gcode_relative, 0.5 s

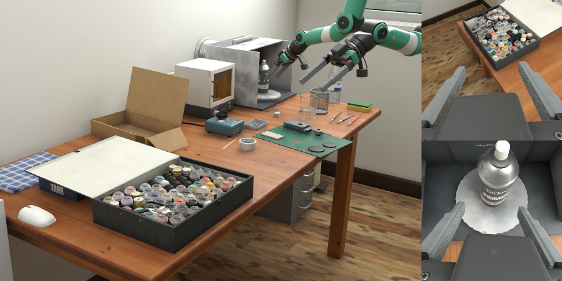R 109 -606 119, 22 -58 -79, -93 -35 0, 80. L 535 200 317, 84 0 -54, 0 -100 0, 80. Base. Camera 1501 1375 686, -45 -82 -34, -88 47 2

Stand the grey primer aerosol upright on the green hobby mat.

T1 G91 G1 X14.7 Y-42.3 Z-10.1
